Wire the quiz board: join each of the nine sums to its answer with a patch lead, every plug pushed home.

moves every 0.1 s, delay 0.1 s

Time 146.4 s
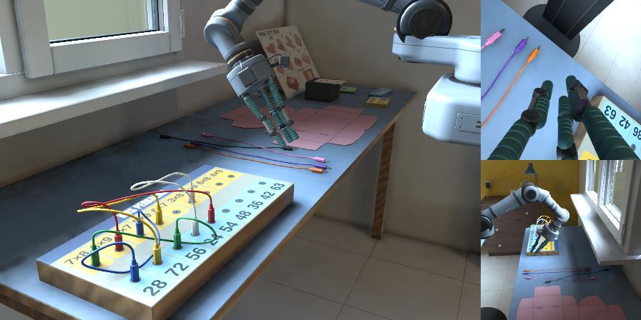C520 R528585513553579470565440454024e532487524

R518520520498495500500
R512515508
R506507501
hold
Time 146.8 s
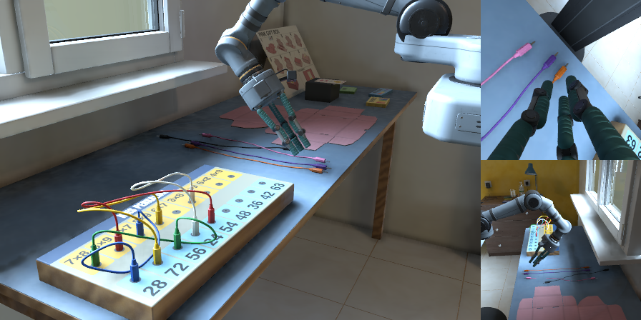C520 R536594523556577470568437463024e533493532

hold
hold
R505509498
R510518495499500500500
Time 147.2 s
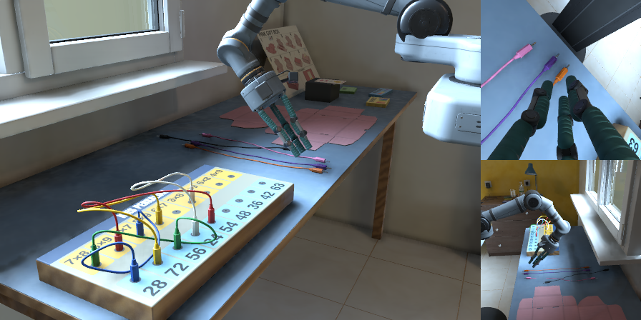C520 R537594523555578471568437463024e533493532

R511519494
R510516495
R508511496
R504506497
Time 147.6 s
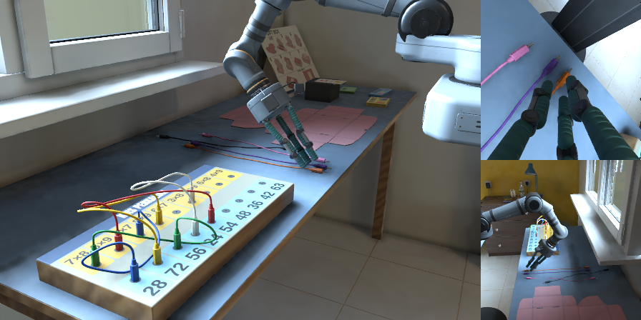C520 R541602521556577470568437463024e532496532

R502504499
R502504499500500501476
R502504500
hold
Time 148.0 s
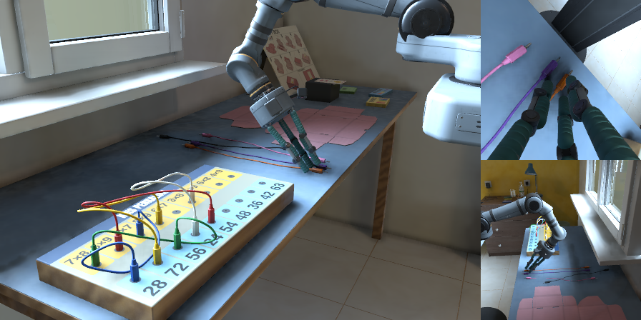C520 R542603520555578470569437463023e532496532

hold
R501502499
hold
hold
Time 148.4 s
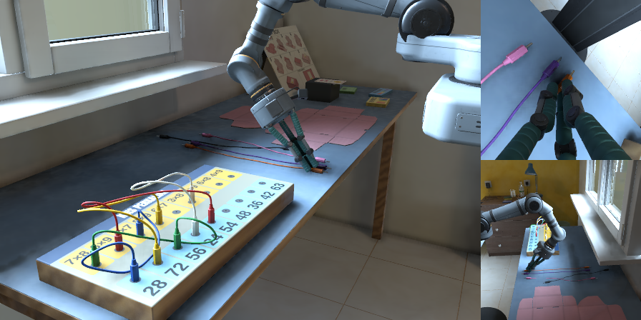C520 R543604520555578470569437463008e532497532

hold
hold
R499492497
R497481494502501501500
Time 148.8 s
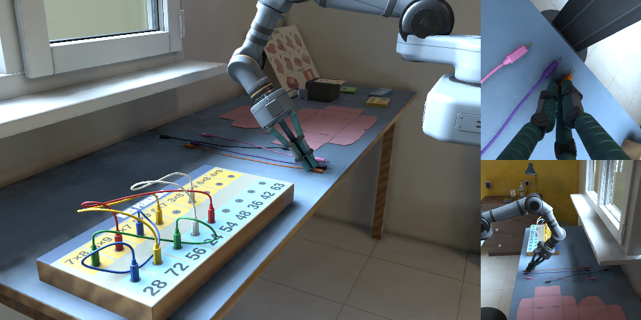C520 R543604520555578470569437463008e532497532

R491468486508503506500e516459481
R486461478513505512500
R485466474518507517500
R485476475521509519500
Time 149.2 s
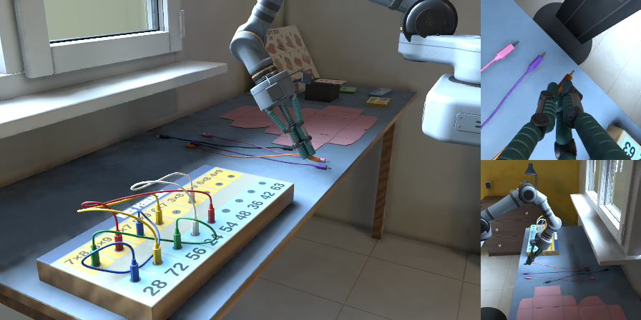C520 R539592514545586477573450454007e539480524

R485484477520509518500
R486489479517508516500
R487492481515507514500
R488493483514506513500
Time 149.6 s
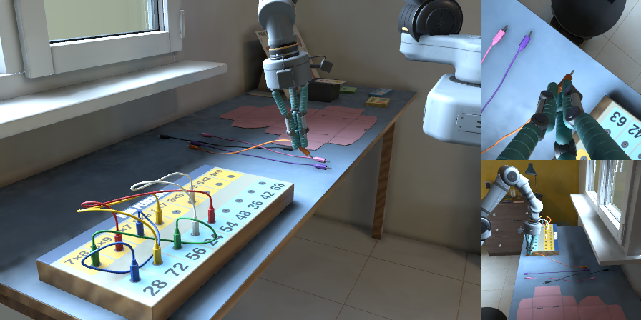C520 R533584504517598501575487435007e553462507

R488495484514506512500
R489496484514506512500
R488496483514506513500
R487496481515507514500
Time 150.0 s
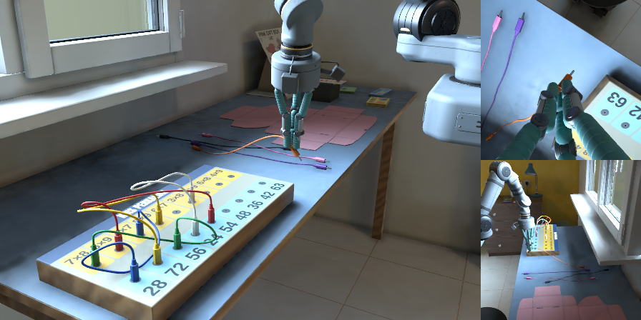C520 R528581497500598520569515429007e558459494

R484497477518508517500
R481497472521509521500
R476497465524509524500
R472498459524510524500
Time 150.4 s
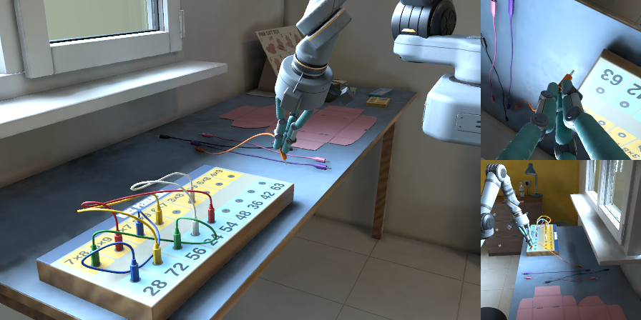C520 R522580487481587546553549431007e558465473

R470503456518508518500
R472508460510504510500
R481512475504501504500
R490513489501500502500
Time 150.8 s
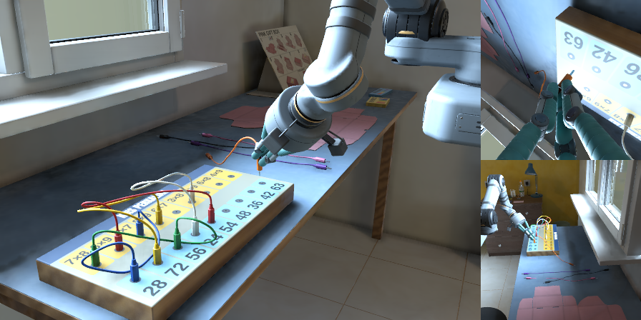C520 R510581468468564569530576443007e552484444

R496508496
R499503499
hold
hold
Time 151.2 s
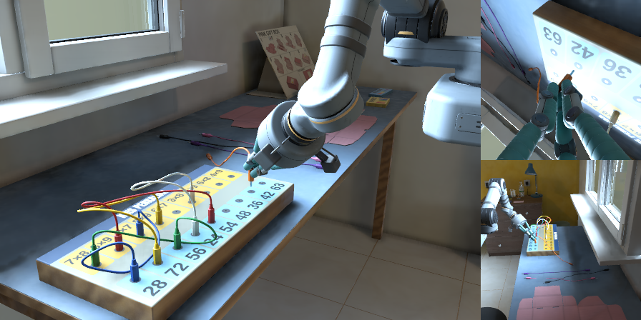C520 R507585465466563570529578444007e550488440

hold
hold
R502503498
R503505496
R501505497
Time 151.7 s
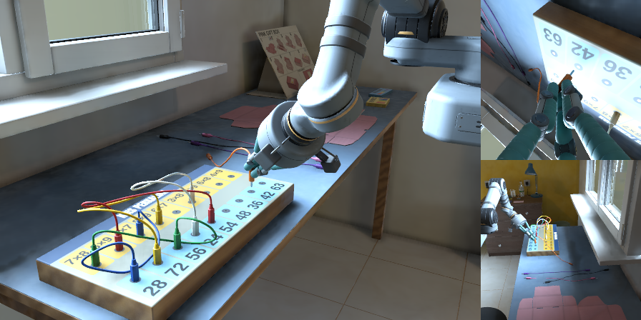C520 R508585465467563570529577444007e550489440

R498504500
R497503502
R498503502
R499504501
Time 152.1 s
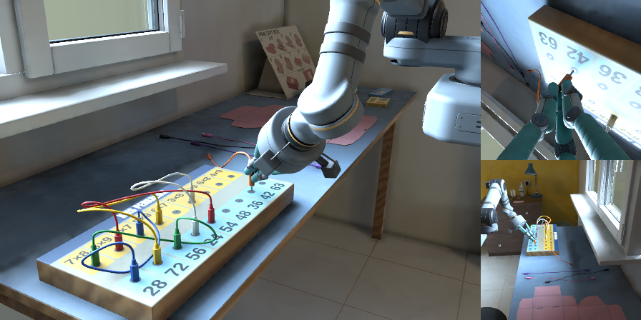C520 R507587465467563570529578444007e549490439

R500505500
hold
hold
R500502501
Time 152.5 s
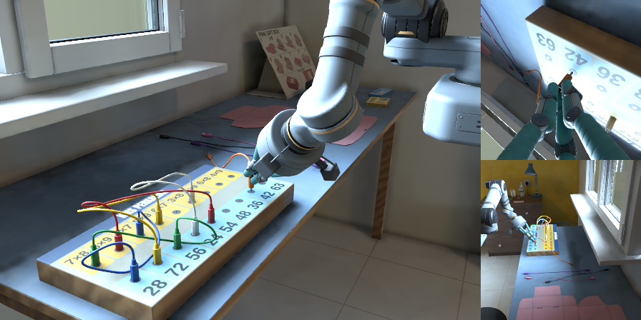C520 R507588465466563570529578444007e549491439

hold
R500503501
R500505501
R500507501500500499500
R500509501e499509501
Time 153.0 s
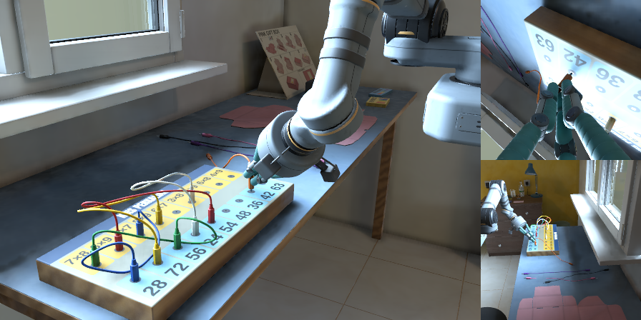C520 R507589464466563570529578444007e549492439

R500510501
R499510501
R499510502
hold
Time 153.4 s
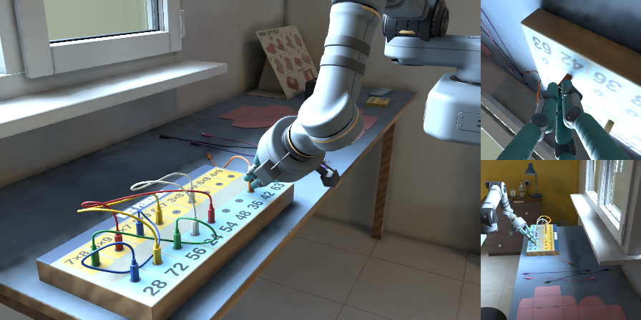C520 R507591464466562571528578445007e549494438

hold
R500503501
R500500501499500499517
hold
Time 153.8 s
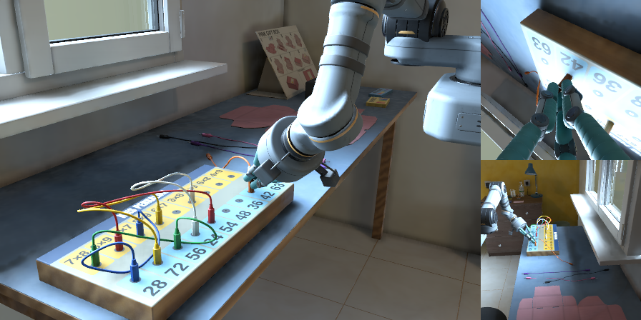C520 R507591464466562570529578445007e549494438

hold
hold
hold
hold
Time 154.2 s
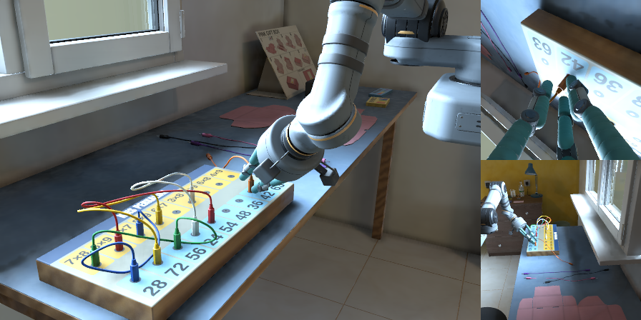C520 R507591465467563570529578444025e549494439

R501499499
R504494493
R506487487
R507479485
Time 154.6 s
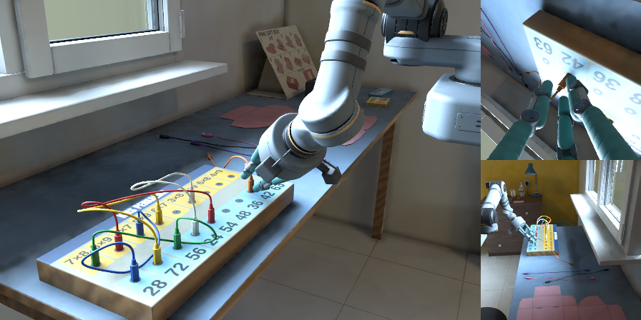C520 R508589463466563570529578444024e550493438

R505475491
R497475511501498497500
R488477533501495493500
R481484551502490487500
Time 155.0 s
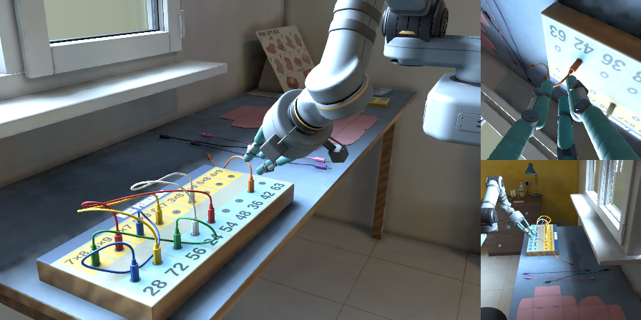C520 R508578463467564569533577445024e552485440

R478491559503486482500
R477497562503484479500
R477500562503483478500
R477504563503482478500
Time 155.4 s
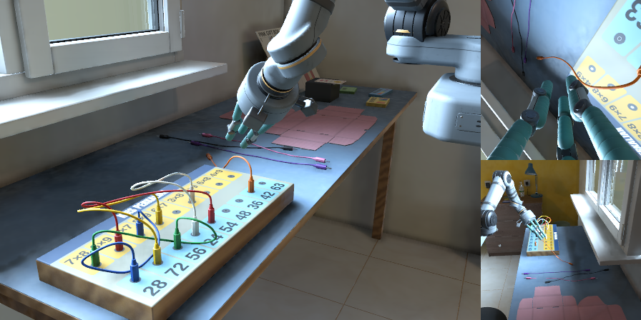C520 R498575489471570565564565458025e547475460

R477509562503482478500
R477516560503483479500
R479522557502485481500
R482529548502489487500
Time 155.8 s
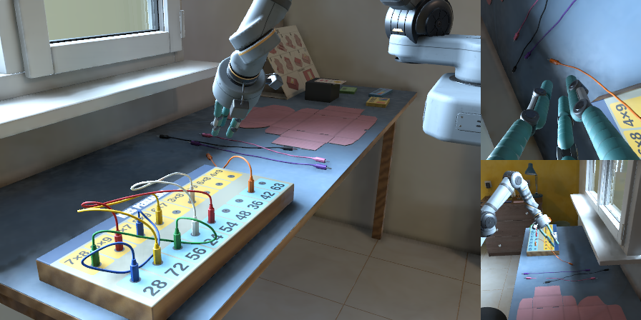C520 R488580515478576561589541480025e538474480

R486533537501493493500
R491529522501496497500
R495520510
R498510501
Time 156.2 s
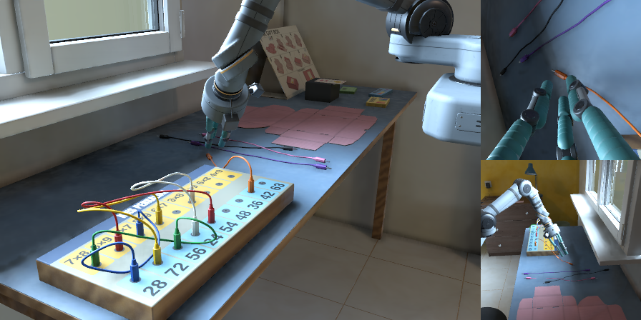C520 R483593530481578560595531489024e529484491

hold
R500501499
hold
R499502501
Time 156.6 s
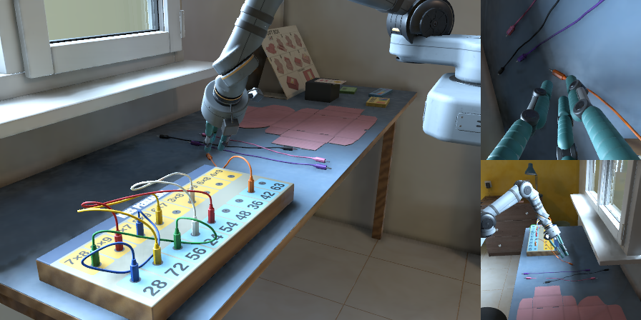C520 R483594530481577560594532490025e528487492

R498508506
R497516511
R496519513499499500500
R496517512
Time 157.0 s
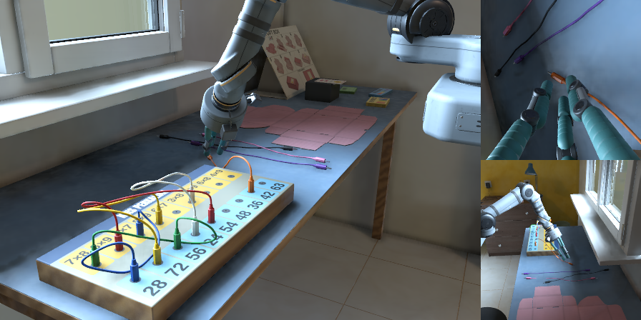C520 R482599533481578560594531489025e527490493

R498511509
R499507505
R498504503
R499503502500500500476
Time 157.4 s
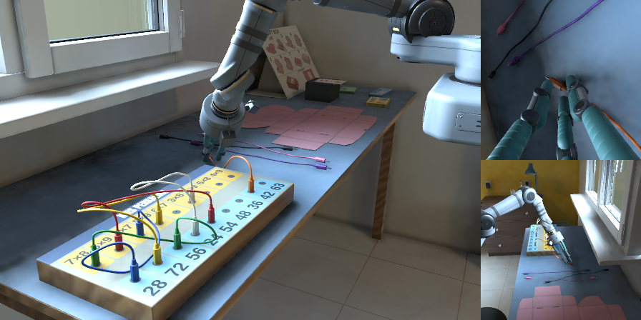C520 R481604536480578559594531490025e525495496

R500503502
hold
R499502501
hold
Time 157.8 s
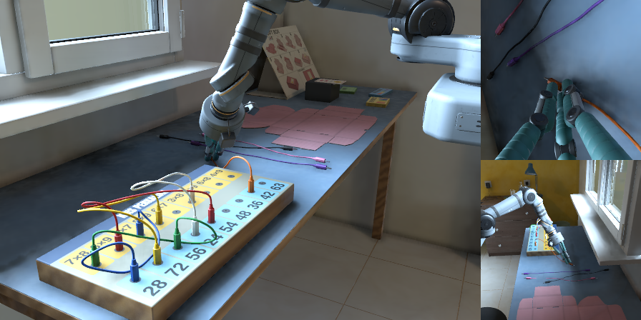C520 R481604537480578559595531490009e525496497

hold
R499491497
R499480493500501501500
R499466483498506505500
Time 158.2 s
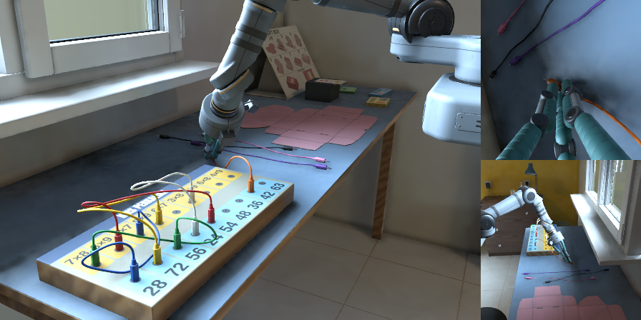C520 R480602536480578559594532490007e525495497

R498457472496511510500
R497459463493519517500
R496468460491525523500
R496476461490528526500
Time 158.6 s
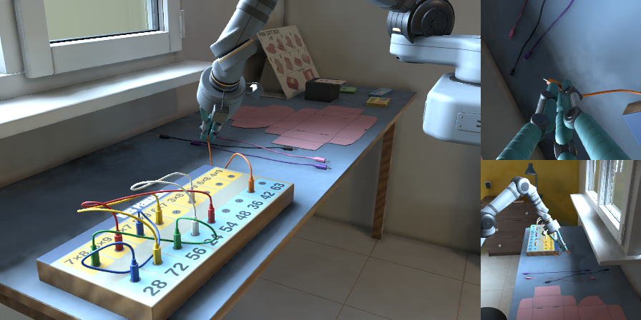C520 R479585523477578558582548468007e531482491

R497482464490529526500
R497486465489528526500
R496488464489528527500
R496489463490528527500
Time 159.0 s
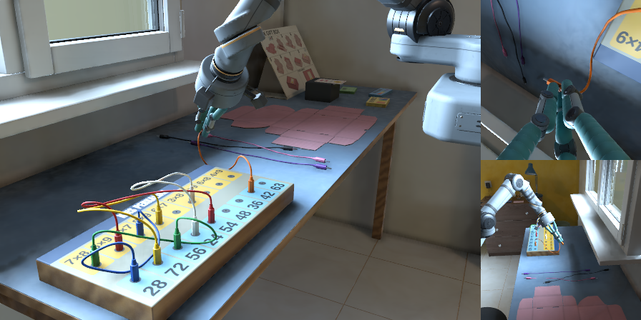C520 R478577507471577556537563432007e537478483

R496490463490528527500
R496490463490528527500e508510479
R496490464489528527500
R497490464489528527500
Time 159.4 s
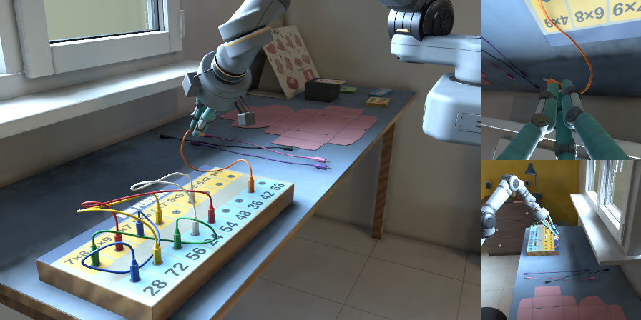C520 R477573491465573558478554419007e541480473

R496490463490527527500
R496490462490528527500
R496490463489528527500
R496490464490528526500
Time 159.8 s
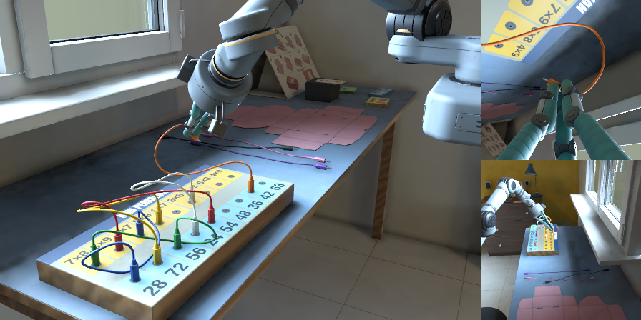C520 R475568474463569562430523433007e541485462

R496491463490528526500
R496493460490527527500
R495496457491527527500
R495508456492524523500
